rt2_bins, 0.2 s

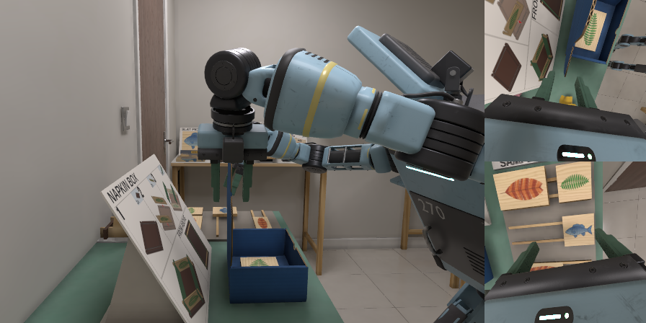R 600 -423 117, 34 3 -94, 6 -100 -1, 109. L 657 153 239, -2 -25 -97, -100 7 0, 40. Base. Camera 723 748 387, -14 -98 -15, -99 14 1

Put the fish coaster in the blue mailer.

0 133 112 128 128 127 110 2 128 128 128 128 128 128 162 128 128 128
